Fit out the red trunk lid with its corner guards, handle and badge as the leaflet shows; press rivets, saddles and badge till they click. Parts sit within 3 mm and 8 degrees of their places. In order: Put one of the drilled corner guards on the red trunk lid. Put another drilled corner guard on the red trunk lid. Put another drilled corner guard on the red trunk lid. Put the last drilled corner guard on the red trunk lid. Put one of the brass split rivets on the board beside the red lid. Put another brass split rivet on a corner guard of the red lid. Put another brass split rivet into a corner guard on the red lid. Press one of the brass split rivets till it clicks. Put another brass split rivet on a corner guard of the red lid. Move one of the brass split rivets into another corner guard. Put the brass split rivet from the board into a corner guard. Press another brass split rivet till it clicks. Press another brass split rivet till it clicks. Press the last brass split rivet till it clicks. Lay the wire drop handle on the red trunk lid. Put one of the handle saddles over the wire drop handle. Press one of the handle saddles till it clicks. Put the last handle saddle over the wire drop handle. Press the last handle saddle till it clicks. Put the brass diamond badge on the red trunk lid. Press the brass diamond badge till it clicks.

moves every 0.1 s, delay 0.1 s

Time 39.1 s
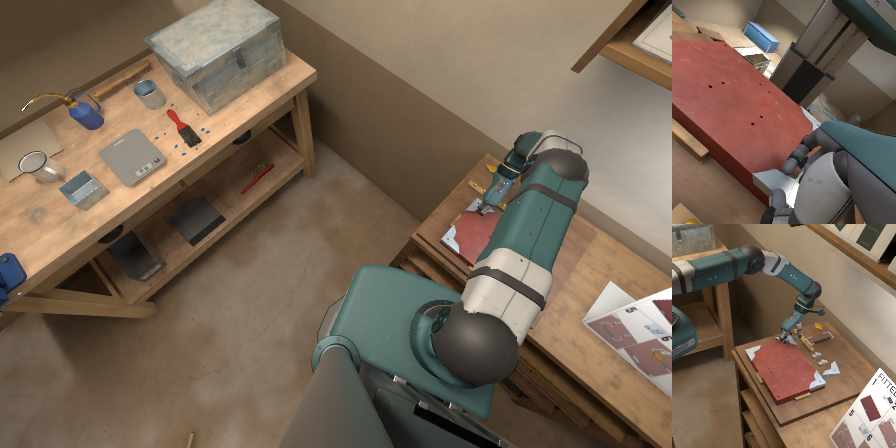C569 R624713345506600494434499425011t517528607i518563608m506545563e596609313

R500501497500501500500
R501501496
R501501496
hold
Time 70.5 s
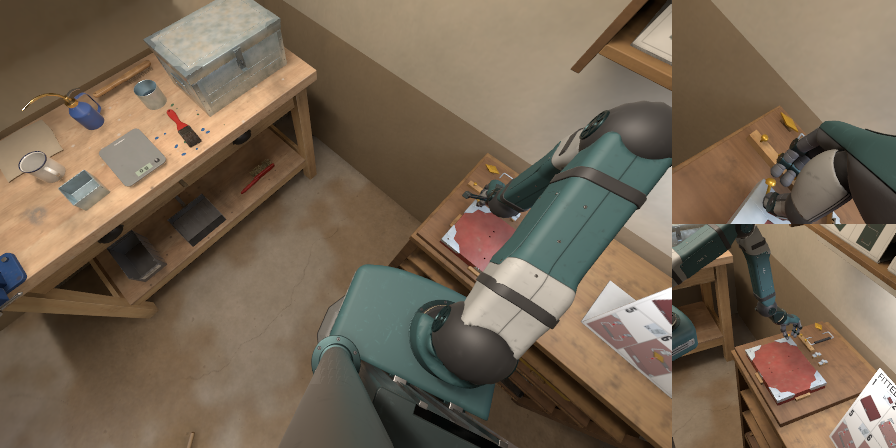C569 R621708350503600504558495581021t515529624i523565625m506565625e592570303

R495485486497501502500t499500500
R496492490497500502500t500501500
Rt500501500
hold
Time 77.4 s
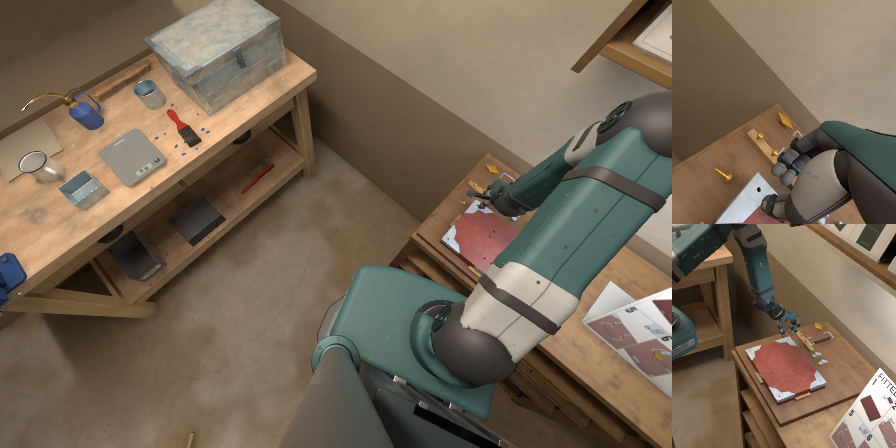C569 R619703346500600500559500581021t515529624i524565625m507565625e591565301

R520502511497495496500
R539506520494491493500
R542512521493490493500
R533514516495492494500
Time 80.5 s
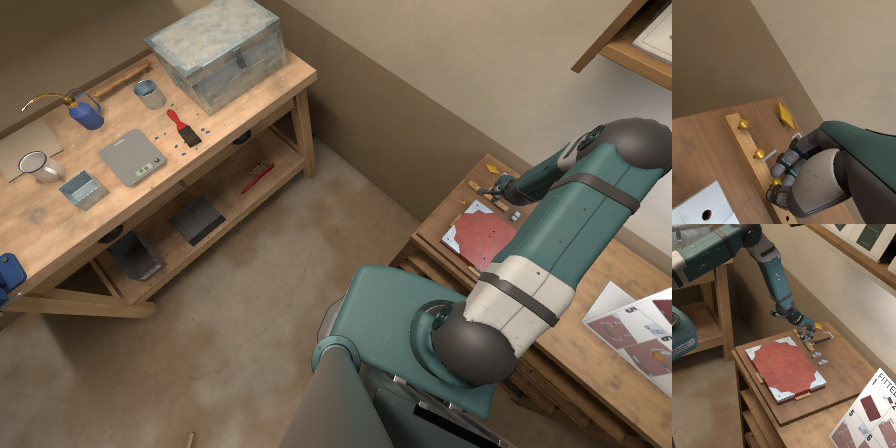C569 R636713356512599492546502589003t515540623i524562625m506555624e597579305

R488472494501499500500t501506498m500498499
R476469487500498500500i500499500m500499499
R464479480500497500500t500504499i500499500m500498499
R459493477500496500500t499498502i501499501m500498501
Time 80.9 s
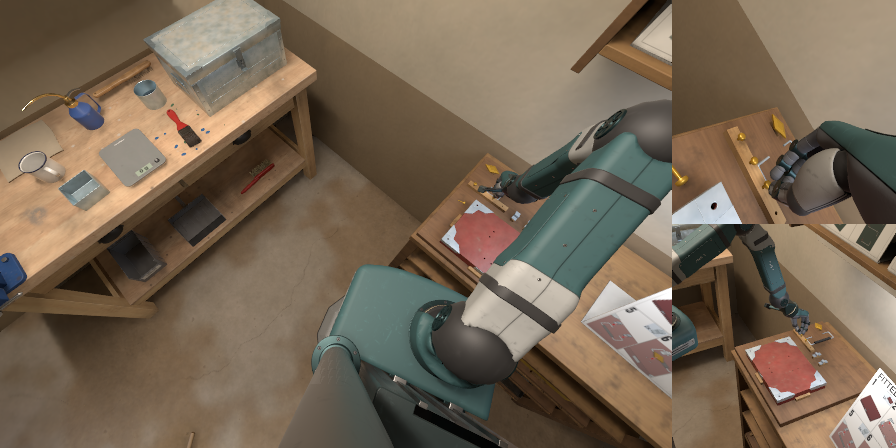C569 R629702352513599493544501590000t516545622i523559624m506554624e594570302

R470502483i501499501
R486505493t499499502i501498501m500497501
R496504498499499500500i500496500
Ri500495500
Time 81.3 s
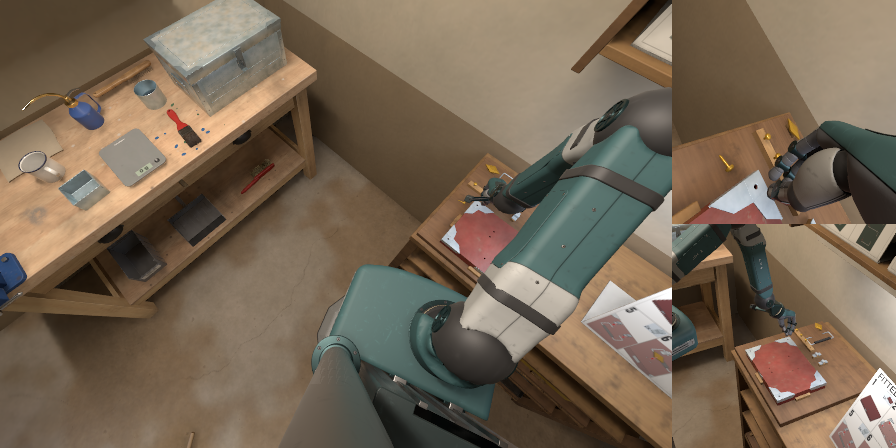C569 R619703346513599493541501591000t515542625i524557625m507552626e589565302

R500500500500500500500i500495500
Ri500495500
Rt500504498i499499499m500497498
R513502506500501500500t500502499i499502499m500499499
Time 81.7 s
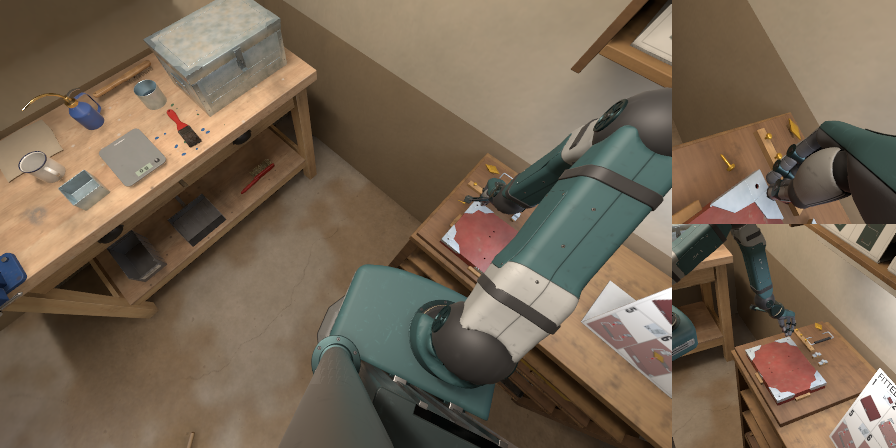C569 R619703346513599493541501591000t515542625i524552626m507552626e590565302

R533504515500504500500t500495500i500506500m500505500
R542508519500505500500t500488500i501510500m500511500
R538512517500504500500t499487500i500510500m500512500
R525510511500503500500i500507500
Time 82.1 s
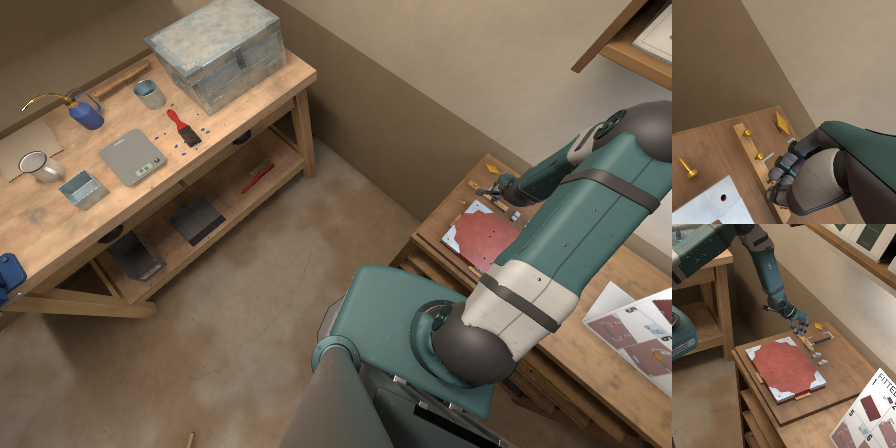C569 R634706353512599492546501589012t515534625i524562625m507560625e595572302

R512506505t500495500
R504503501
hold
hold
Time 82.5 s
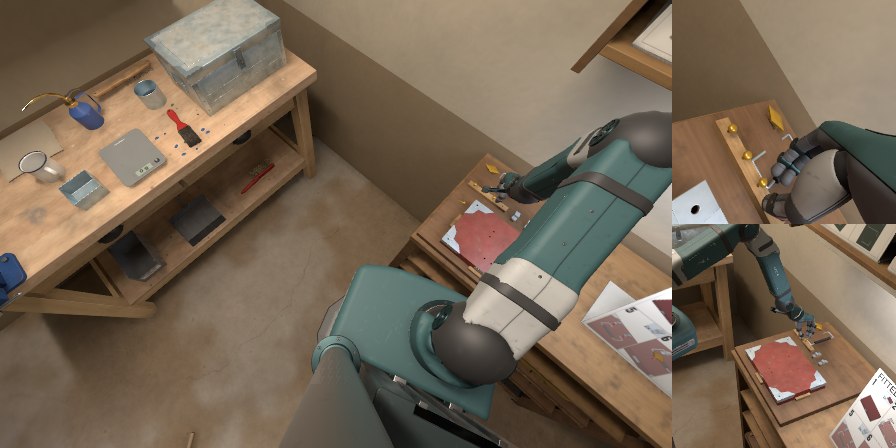C569 R637708355512599492547501588020t515529624i524565625m507564625e597575303

hold
R500506502
R499513503500499500500
R499515503
R499512501
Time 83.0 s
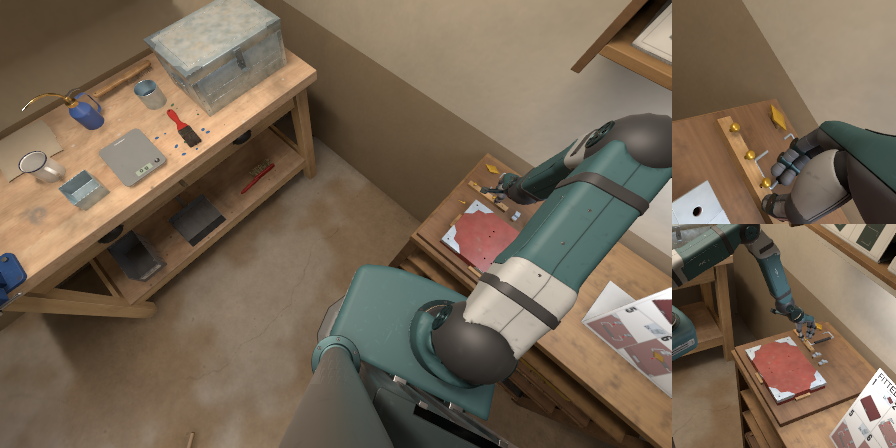C569 R637711355512599492546502589020t515529625i524565625m507564625e597579304

R500506501
hold
hold
Rt500506500i500496500m500495500
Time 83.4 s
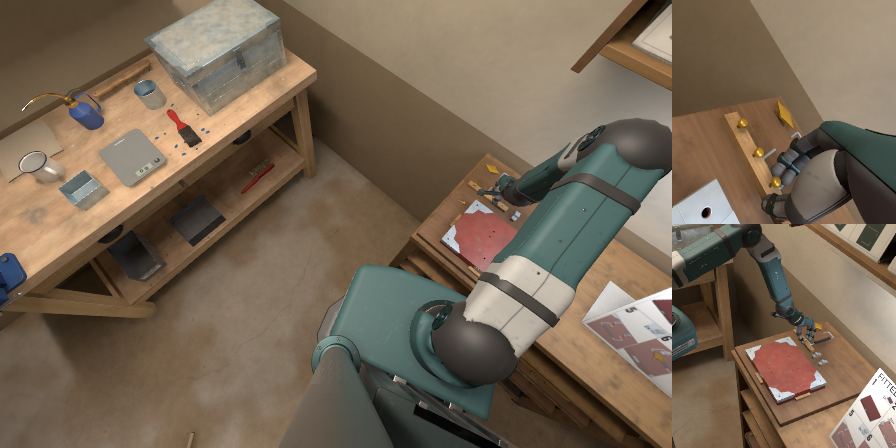C569 R637714356512599492546501589020t515529625i524565625m507564625e598580305

hold
Ri500495500m500495500
Rt500505500i499500500m499494500
Rt500505500i500501500m500494500
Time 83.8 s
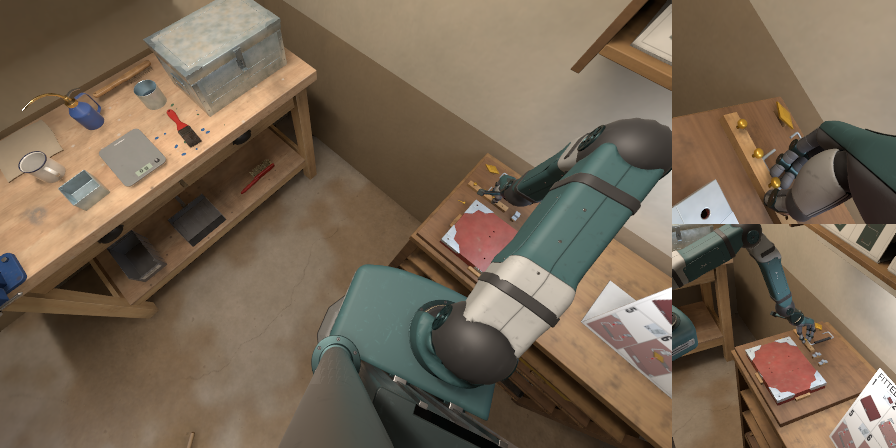C569 R637714356512599492546501589011t515535625i524562626m507559625e598580305

Rt500505500m500494500
Rt500505500m500494500
Rt500501499i500498499m500499499
R500500500t500505498i499496499m499498498
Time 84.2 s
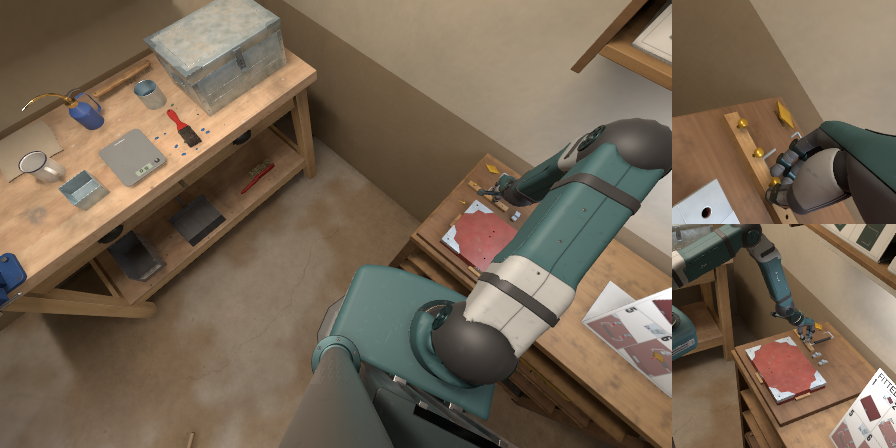C569 R637714356512599492546501589003t515539625i524563626m507552626e598580305

Rt500504498
Rt500505498
R500496500t501503499
R500492500
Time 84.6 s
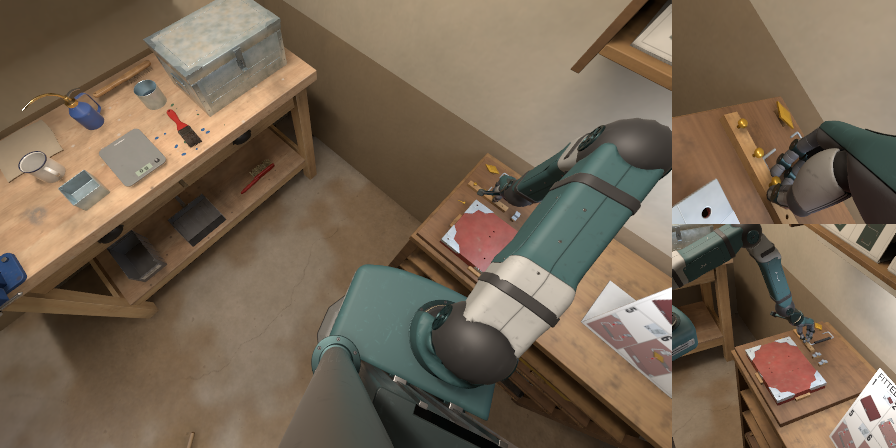C569 R637714356512599492546501589002t515540624i523563626m506552624e598580305

R500488500i500497499
R498485498
R487476493500499500500
R474471485500498500500
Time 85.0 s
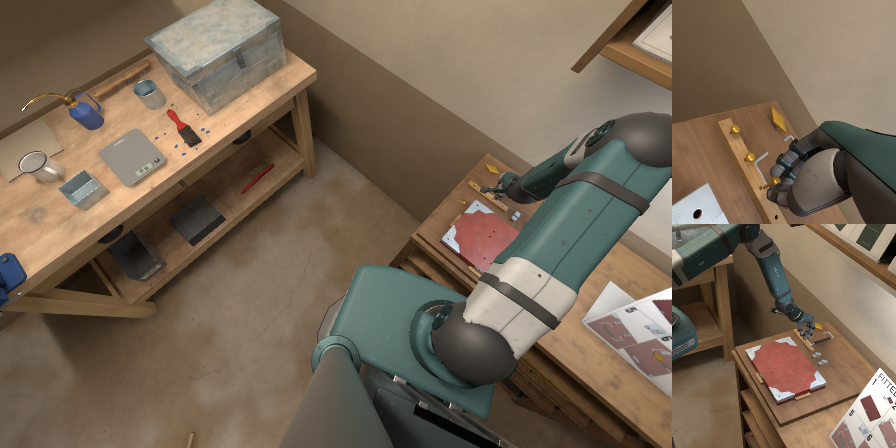C569 R634706354512599492546501589002t515540624i524562625m506552624e595573302

R463480479500496500500
R460495478499496500500t501504499i499497499
R472503485499497501500t501505498i499496499m500499499
R487505494t501506498m500498499
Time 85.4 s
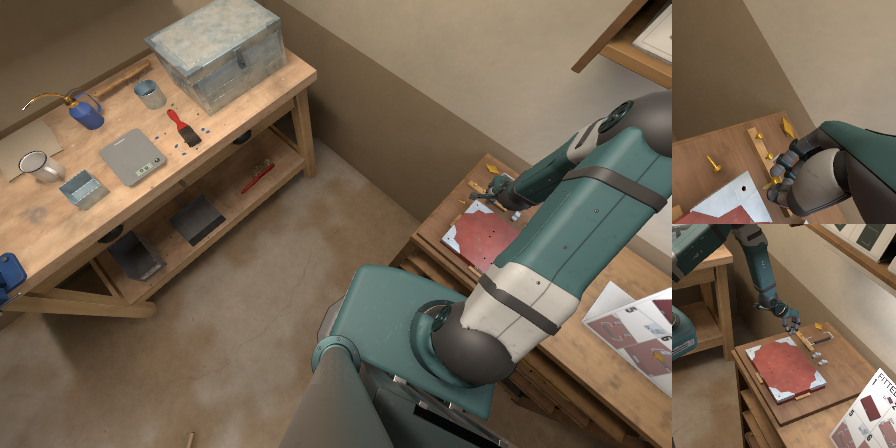C569 R621702346513599493541501591001t515540624i524562625m506551624e590565301

R496503498t501505499m500499500
Rt501501500i500497500m500501501
Ri500497499
Rt501502499i500496499
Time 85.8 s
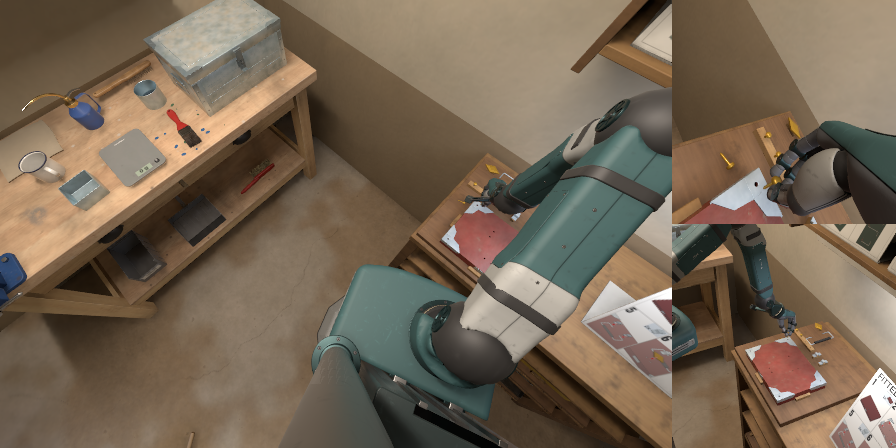C569 R619702346513599493541502591002t515540624i524562626m506552624e590565301

R500501500501501500500t501503499m500499500
R499504500506505500500
R499507500512509501500
R499508500512509501500t501504499
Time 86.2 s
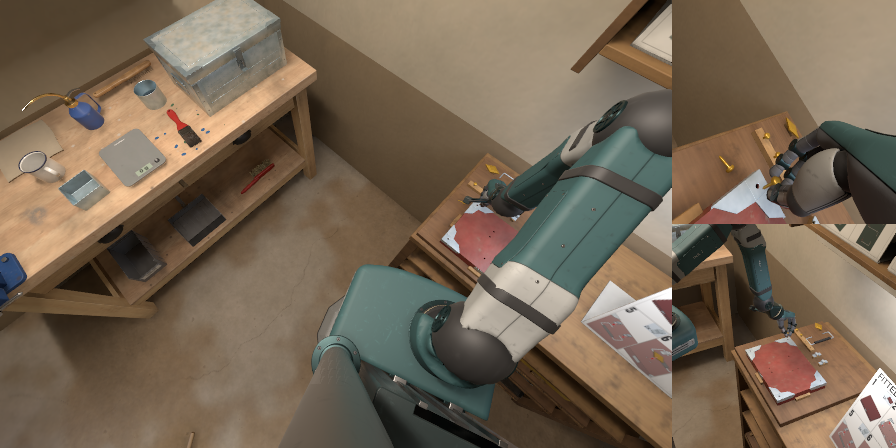C569 R619704346512599500547494588001t515540624i524561625m506551624e591567302

R499508500508506501500
R499509500504503500500
R500509500t501503499
R500505500
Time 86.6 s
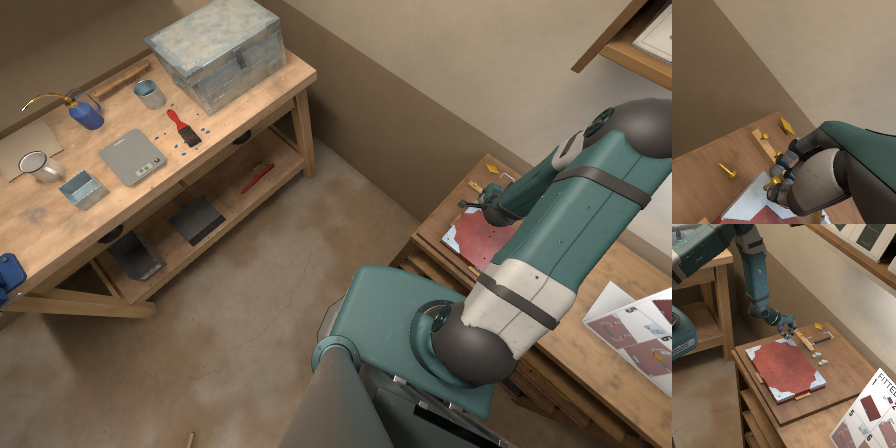C569 R619707346511599507553488584001t515540624i524562625m506551625e592571304

hold
hold
hold
R500503500i499497499
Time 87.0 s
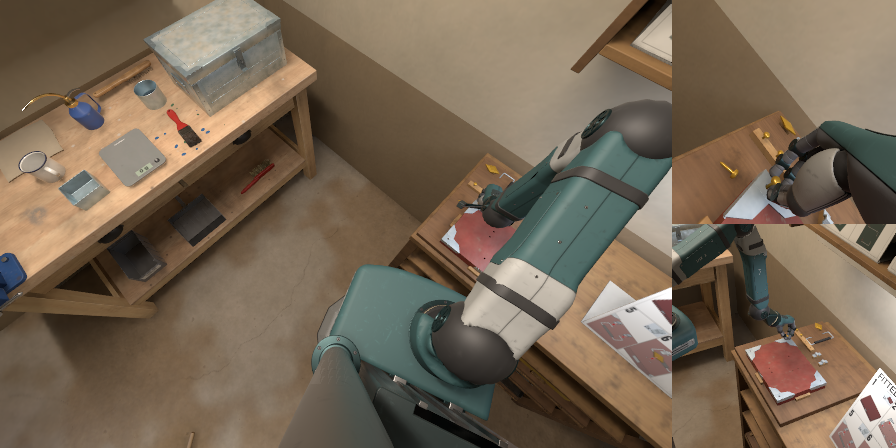C569 R619708346511599507552488584001t515540624i524562625m506551624e592572304

R500505500t501502500i499498500
Rt500501500i500499500
Rt500498500i501503500m500501500
Rt499496500i501505500m500503500
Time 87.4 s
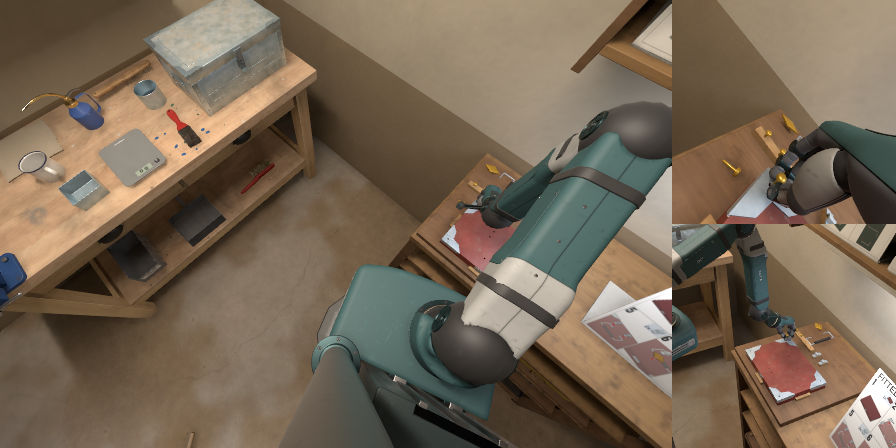C569 R619709346511599507552488584000t515541624i524561625m506551625e593573305

Rt500490500i500508500m500512500
Rt500490500i500504500m500512500
Ri499500500
Rt500494501m501504501
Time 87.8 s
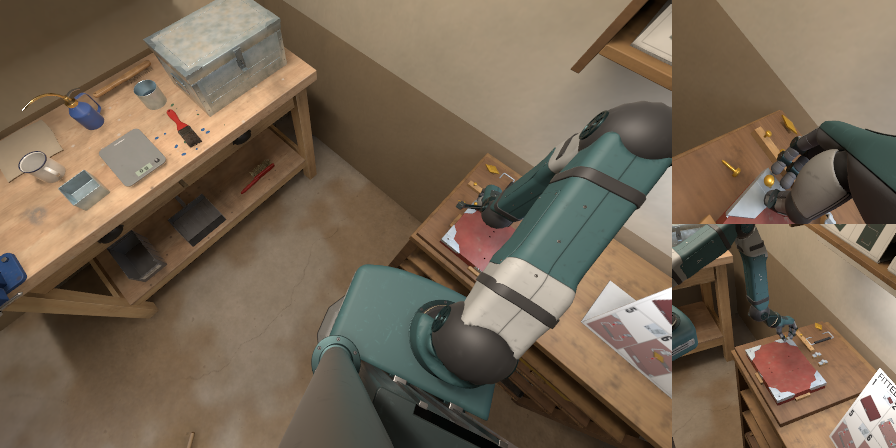C569 R619709346511599507552488584017t515533624i524567625m506562624e593573305

R500499500t500495501
R500493500
R500487500
R500489500t500501500
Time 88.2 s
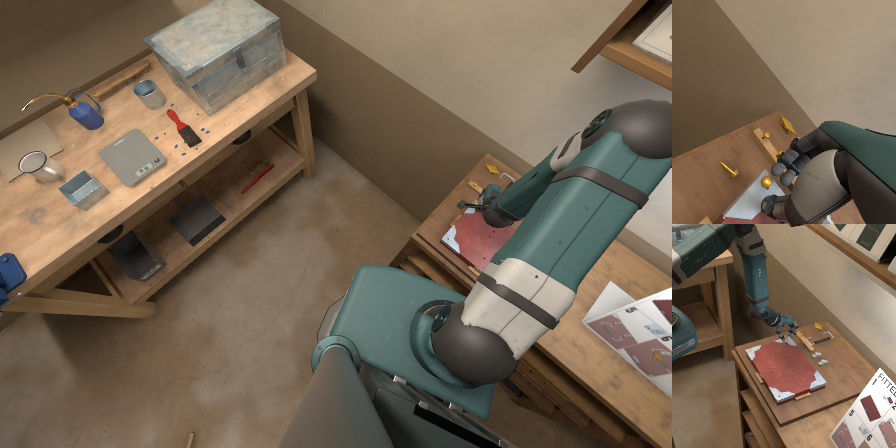C569 R619707346511599507552488584022t515527625i524565625m507564625e592572304

hold
hold
hold
R495502503494498503500
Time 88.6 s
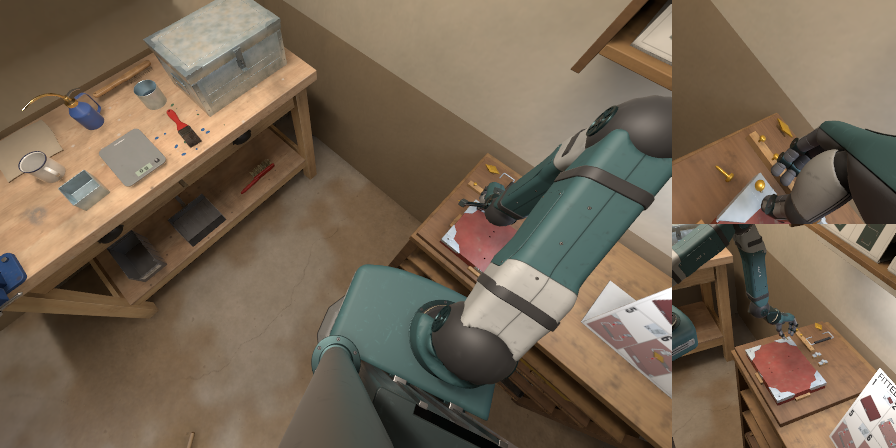C569 R619705346511599507552488584021t515529624i524565625m507564625e591570303

R490504505489496506500
R492506504491497505500
R496508502
R499507500
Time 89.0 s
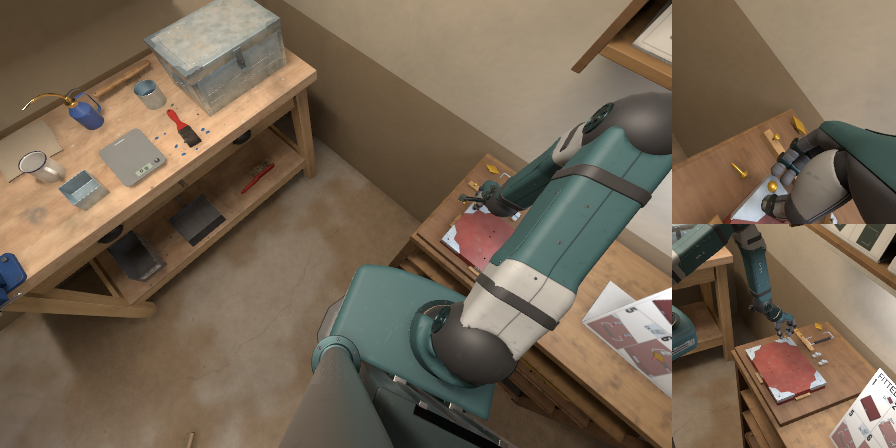C569 R616707347505600497549500587021t515529624i524565625m507564625e590569304

hold
R500501500
Rt500505500i500496500m500495500
hold
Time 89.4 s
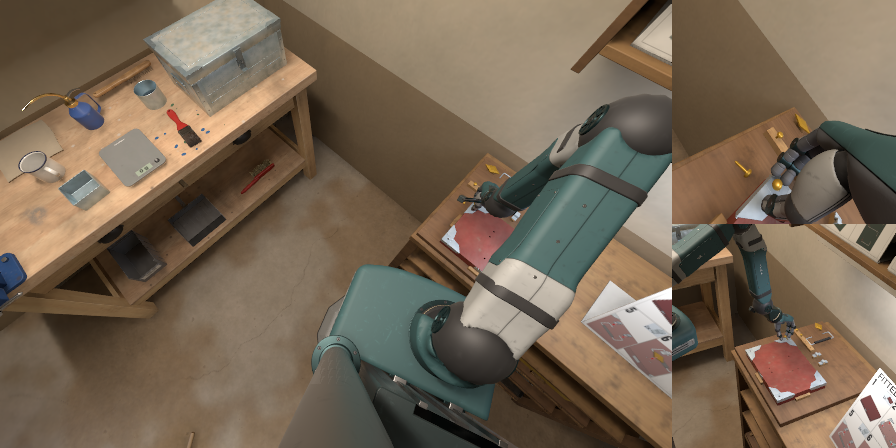C569 R616709347505600497549501587021t515529624i524565625m507564625e590570305

Rt500505500i500495500m500495500
Rt500505500i500495500m500494500
Rt500505500i500495500m500495500
Rt500505500i500495500m500497500
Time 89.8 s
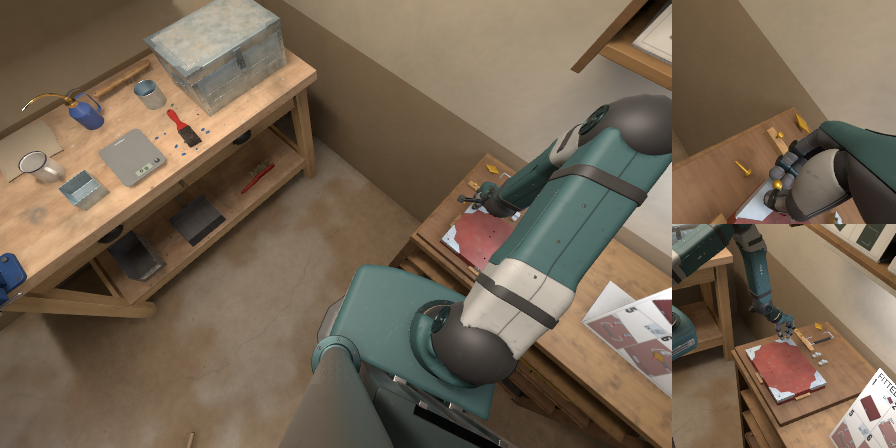C569 R616709347505600497549500587007t515536625i524558626m507557626e590570305

Rt500501500i500495500m500500499
Rt500503499i500499500m499497499
R500500500t500505498i499499499m499496498
R501499500
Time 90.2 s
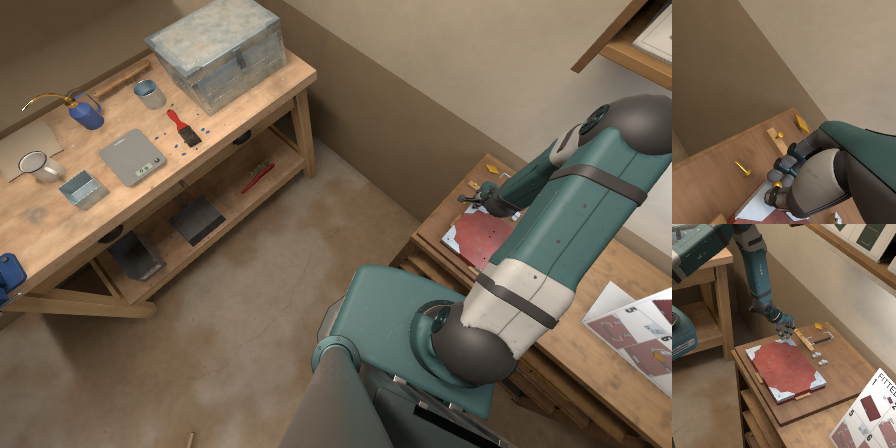C569 R616709347505600497549500587005t515536625i524556626m507557626e590570305

R503498500t501504499
R504498500
R504498500
R504498500500501500500
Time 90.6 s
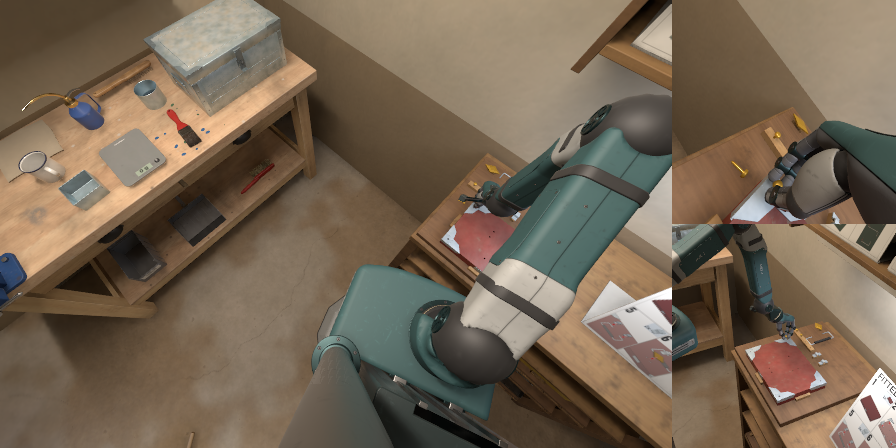C569 R617708348505600496550501587004t516537624i523557625m506556626e590570304

R504499500
R505499500
R505499499500501500500
R503501499t499503499i500498499m500498500
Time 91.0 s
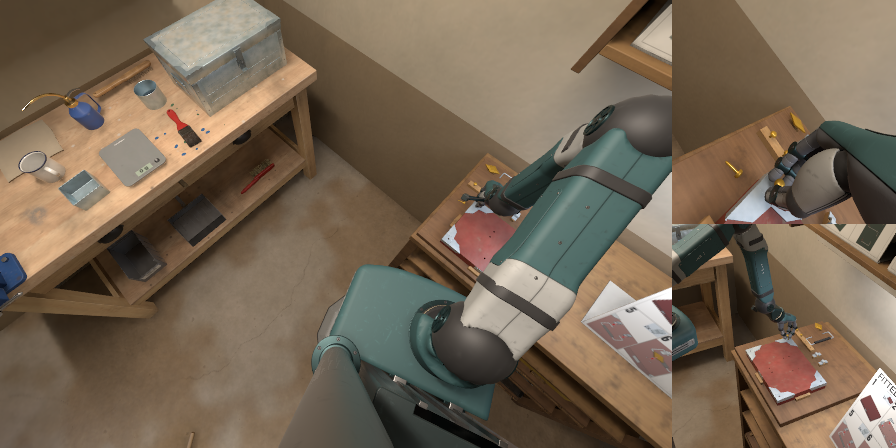C569 R618707348505600496551501586002t516539624i523556625m506555625e591570304

Rm500499500
R500502500
Rt500501500
hold
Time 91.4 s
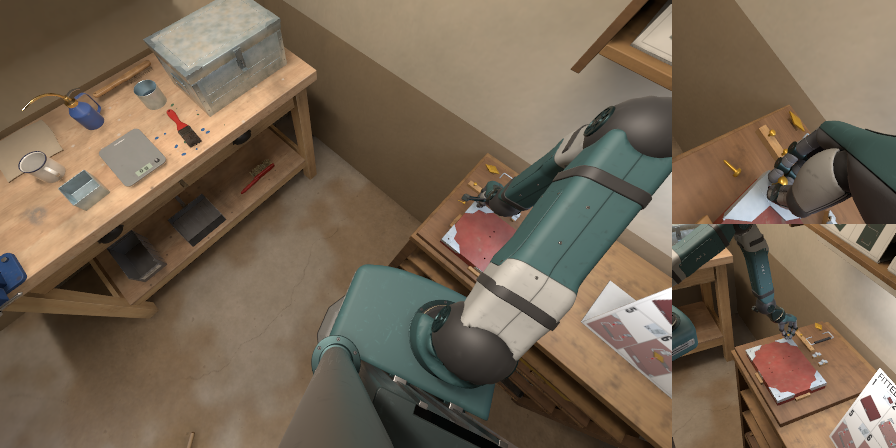C569 R619708347505600496551501586000t515540624i523555624m506553625e591570304

hold
R499498500499497498500m500499500
R499496500498494496500
R499495500497493496500
